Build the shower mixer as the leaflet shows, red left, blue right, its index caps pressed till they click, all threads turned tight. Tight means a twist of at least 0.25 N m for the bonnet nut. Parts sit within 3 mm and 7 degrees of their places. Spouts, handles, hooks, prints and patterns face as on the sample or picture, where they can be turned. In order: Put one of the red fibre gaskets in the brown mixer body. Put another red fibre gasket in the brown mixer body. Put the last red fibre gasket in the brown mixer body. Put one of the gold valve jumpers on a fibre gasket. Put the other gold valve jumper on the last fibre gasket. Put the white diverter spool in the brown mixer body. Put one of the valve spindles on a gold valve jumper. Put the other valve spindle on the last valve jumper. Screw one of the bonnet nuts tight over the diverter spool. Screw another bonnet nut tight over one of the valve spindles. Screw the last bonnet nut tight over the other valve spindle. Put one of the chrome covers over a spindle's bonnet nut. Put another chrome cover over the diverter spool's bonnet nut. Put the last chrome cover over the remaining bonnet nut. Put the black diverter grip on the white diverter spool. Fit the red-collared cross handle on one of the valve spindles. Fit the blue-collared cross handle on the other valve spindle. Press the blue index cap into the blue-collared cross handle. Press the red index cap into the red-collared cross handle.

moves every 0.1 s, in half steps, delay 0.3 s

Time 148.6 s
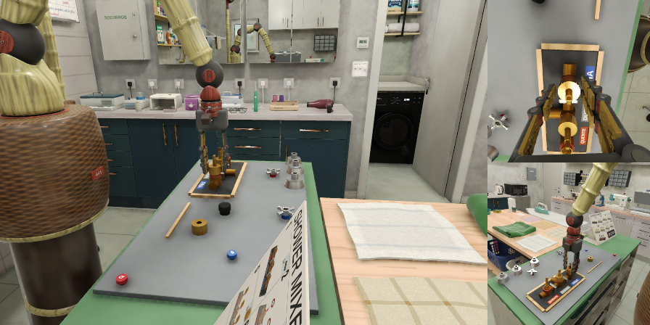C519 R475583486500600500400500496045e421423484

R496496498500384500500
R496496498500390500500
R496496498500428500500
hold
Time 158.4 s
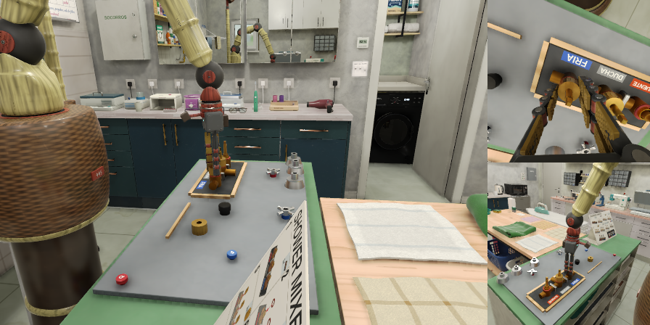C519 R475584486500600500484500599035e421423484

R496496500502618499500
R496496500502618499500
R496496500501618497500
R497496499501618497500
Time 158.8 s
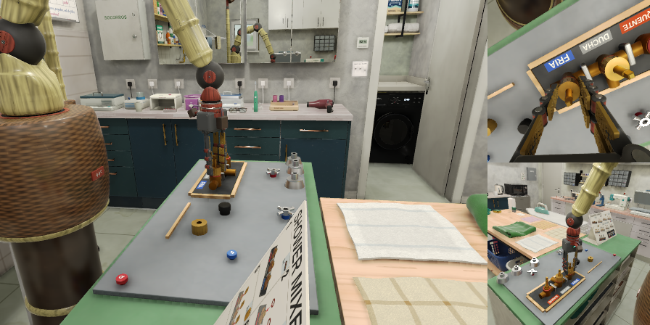C519 R474584486499600499563501578035e421424484

R497496499501618497500
R497496499501616497500
R497496499501616497500
R497496499500618496510
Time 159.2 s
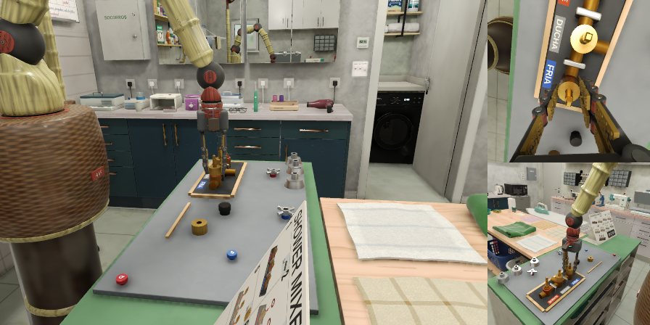C519 R474584486499600499600501505035e421424484

R497496499500618496500
R497496499500610496500
R497496499498570497500
R497496499499528498500
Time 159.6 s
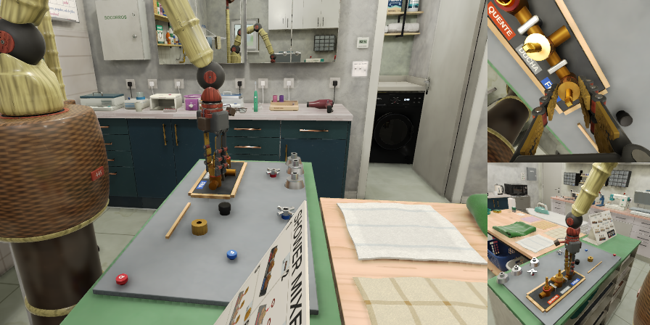C519 R474584486499600500571501430035e421424484

hold
hold
hold
hold
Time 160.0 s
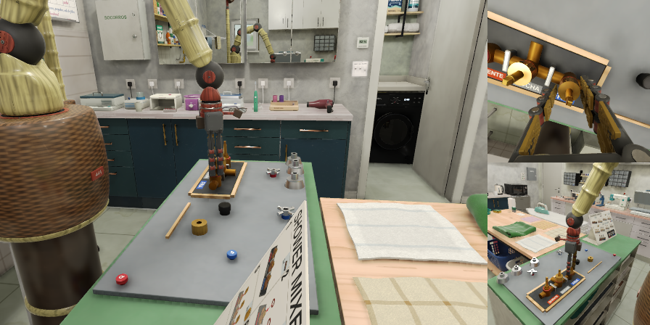C519 R474584486499600500526500403046e421424484

R497496499499454498500
R497496499499408498500
R496496498500384500500
R498498497500382500500
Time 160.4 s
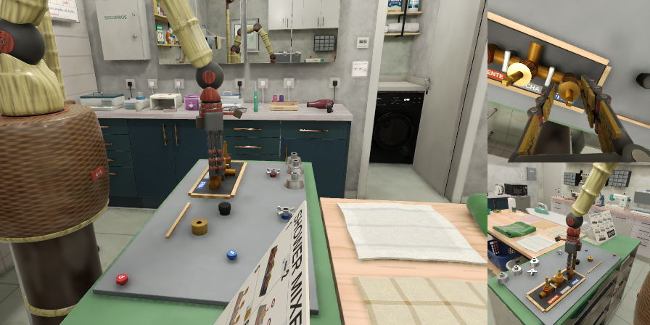C519 R474584486500600500528500404046e421424484

R498498497500382500500
R497498499498382501500
R497496499498384501500
R497496499500384500500
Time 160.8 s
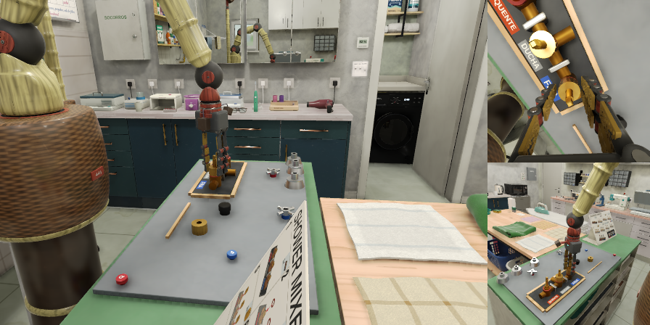C519 R474584486500600500589500454046e421424484

R498496497500382500500
R498496497500382500500
R498496497500382500500
R497496499498384501500
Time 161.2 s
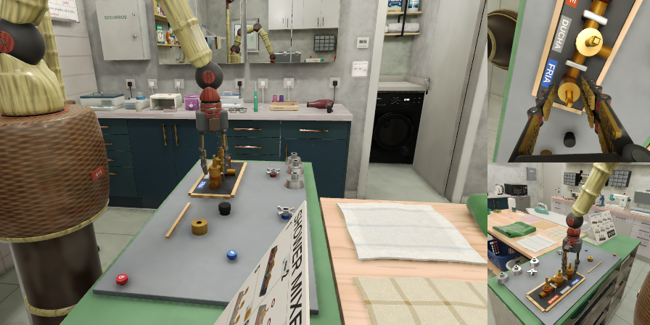C519 R474584486500600500594500535046e421424484

R497498499498384501500
R499498498500382500500
R498496497500382500500
R499496498500384500500
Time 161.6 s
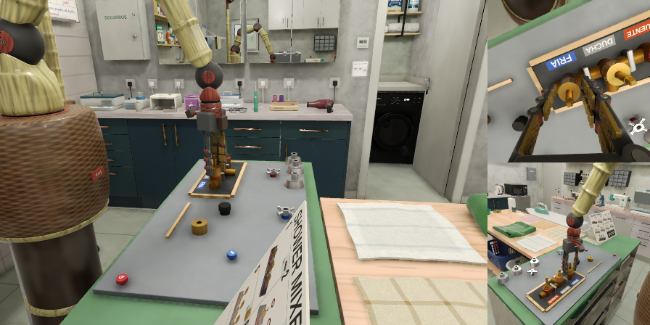C519 R474584486500600500537500593046e421424484

R497496499500384500500
R497498499500382500500
R497496499499382498500
R499496498499382498500
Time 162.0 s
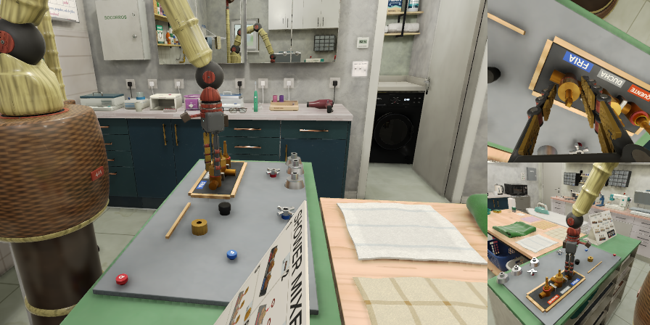C519 R474584486500600500456500590046e421424484

R499496498500384500500
R497496499498384501500
R497498499498382501500
R497496499500382500500
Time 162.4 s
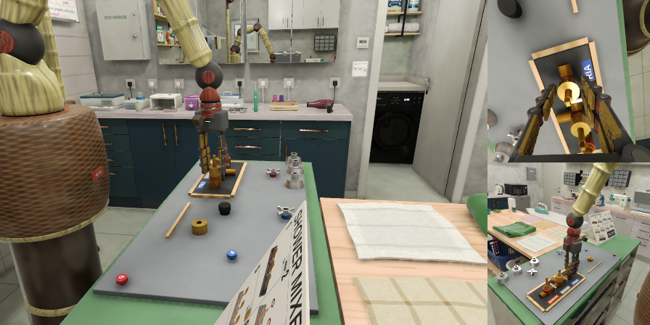C519 R474584486500600500404500527046e421424484

R496496498500382500500
R498496497500384500482
R497498499500384500500
R499496498500390500500
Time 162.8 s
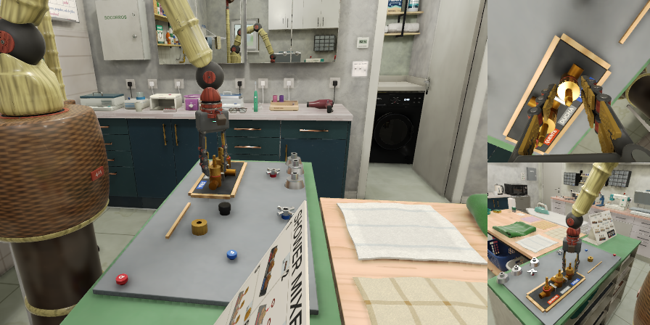C519 R474584486500600500415500447046e421424484

R497496499500428500500
hold
hold
hold
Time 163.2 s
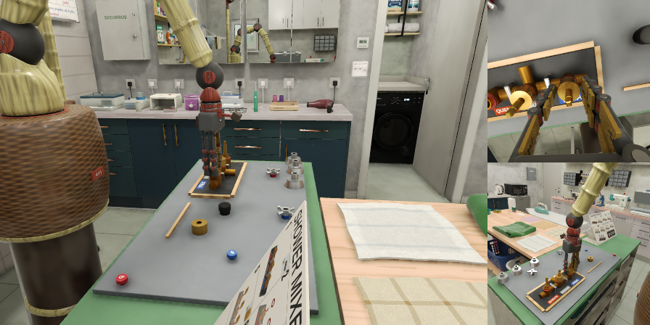C519 R474584486500600500478500402045e421424484

hold
hold
R499498498502542499500
R499498498502586499500
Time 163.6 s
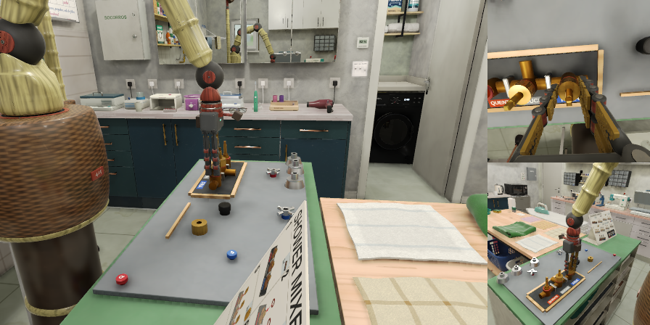C519 R474584486500600500483500401036e421424484

R498498497502608499500
R498498497502608499490
R498498497501608497500
R496498498501608497500
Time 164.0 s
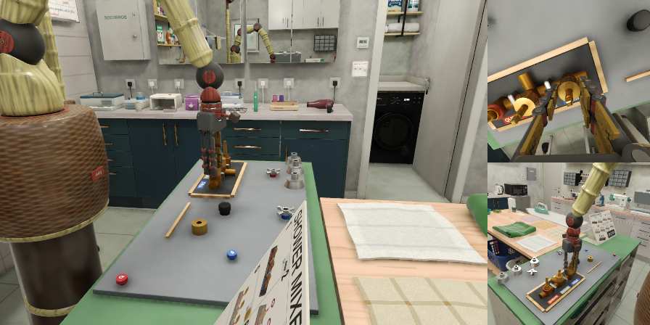C519 R474584486499600500447500415035e421424484

R496498498501610497500
R496498498502610499500
R496498498501610497500
R496498498501608497500
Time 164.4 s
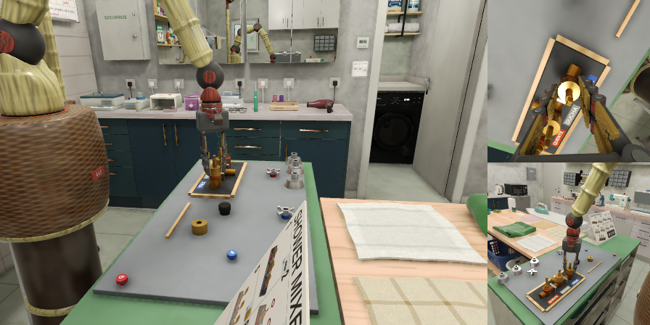C519 R475584486499600499403499476035e421424484

R496498498501608497500
R496498498501610497500
R497498499502612499500
R500498500500614500500
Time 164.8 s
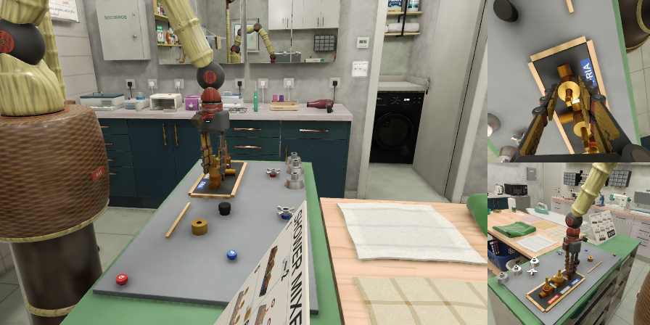C519 R475584486499600500413499550036e421424484

R497498499500616500500
R497496499502614499500
R499496498501614497500
R497498499499612498500
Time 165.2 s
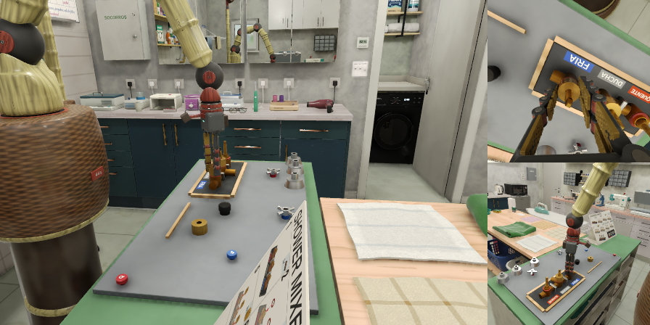C519 R474585486500600499473501596036e421424484

R499498498500612500500
R498498497502606499500
R497496499502570499500
R498496497500530500500
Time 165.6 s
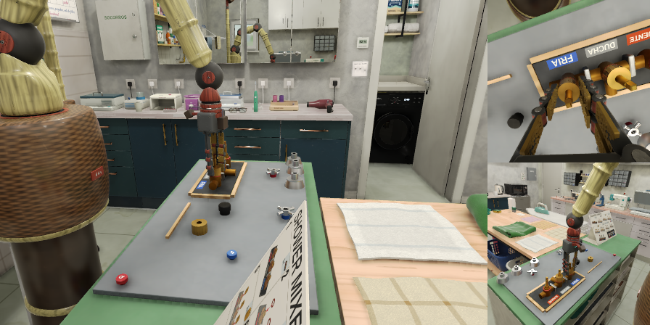C519 R474585486500600500548500588036e421424484

hold
hold
R498496497500508500510
hold
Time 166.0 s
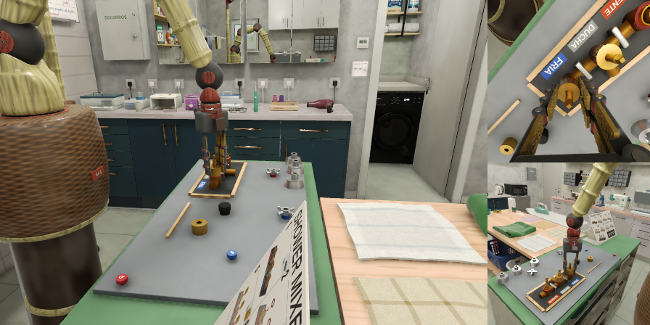C519 R474585486500600500577500564035e421424484

hold
hold
hold
hold
R497496499
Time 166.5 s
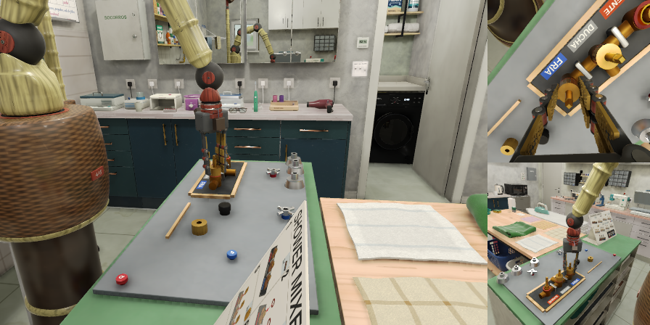C519 R474585486500600500578500563037e421424484

hold
hold
R497484499
R496468498
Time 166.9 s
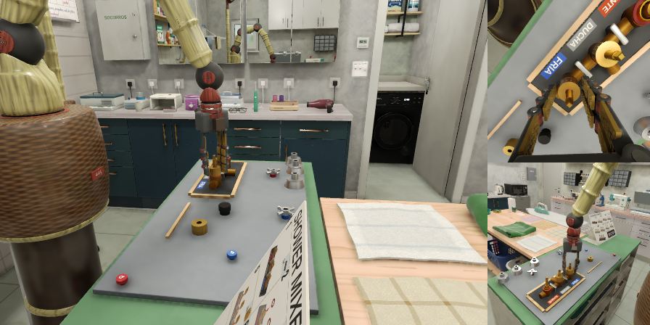C519 R474584486500600500579500561046e421424484

R498440497499498498500
R496418489500496500507
R495408468500488500500
R494420441500478500500
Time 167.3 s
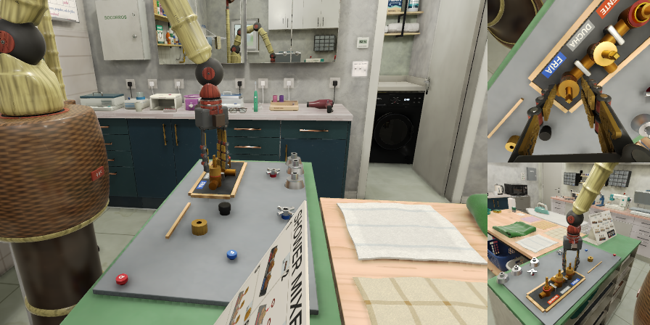C519 R474581486500600500579500561046e420422484

R491458417498470501500
R493494405498464501500
R492526398499462503500
R494538397500462500500
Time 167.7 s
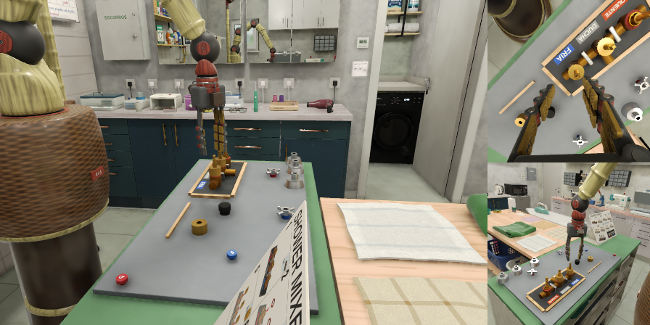C519 R473564478501600500572499570053e410411480

R491542397498462501500
R489540398497462499500
R488540399497460499500
R488540399497462499500
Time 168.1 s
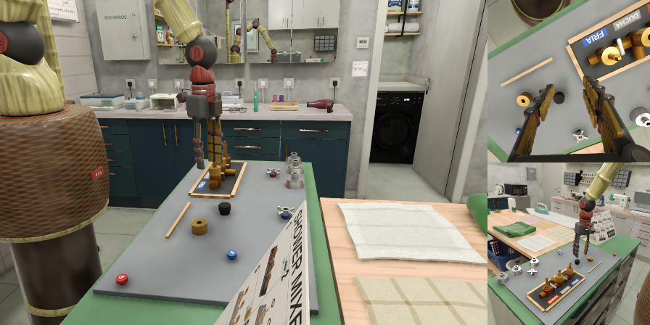C519 R473570458500600501551499586053e412414470

R490542402497462499500
R493542407498466501500
R493540423498470501500
R493534440497476499500
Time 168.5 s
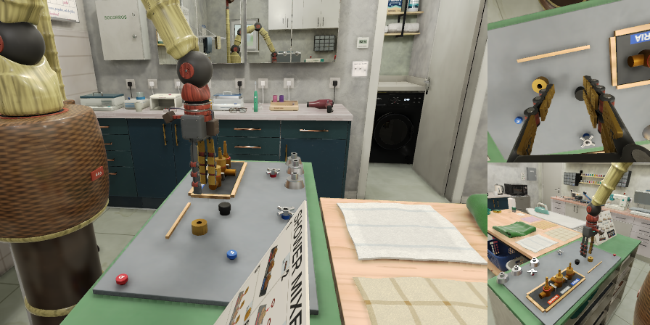C519 R471578437500600500525500597053e415420457

R495526464499486498500
R496516481499492498500
R497506495
hold
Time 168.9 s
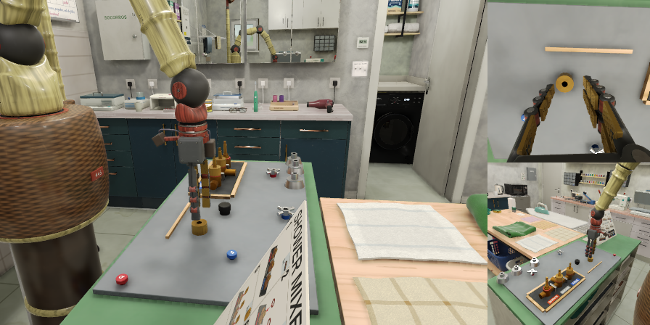C519 R470587422500600501506500600053e418428447

hold
hold
R498498501
hold
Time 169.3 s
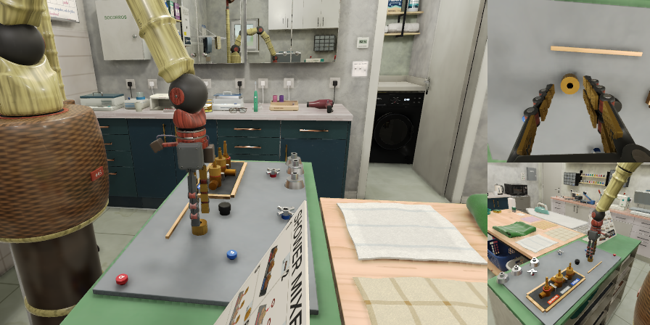C519 R470589420500600500503500600053e418430445

R499498503
hold
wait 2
R499506503
R499514503
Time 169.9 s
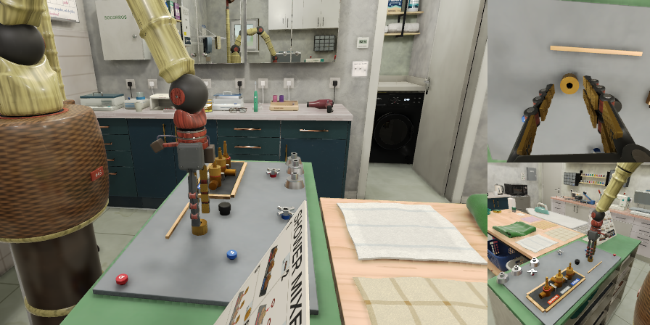C519 R470589421500600500503500600053e419430445

R498526504
R499530503500500500475
R498528504
R499516503
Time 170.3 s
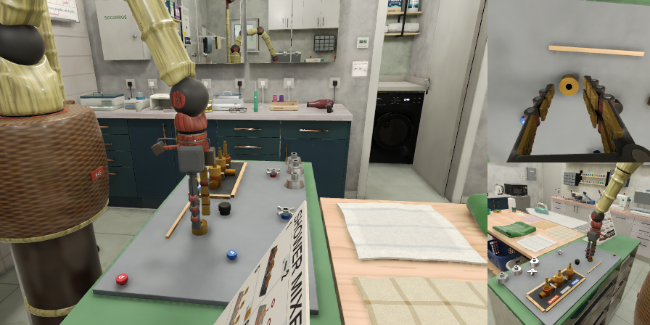C519 R470591421500600500503500600053e420431445

hold
hold
hold
hold
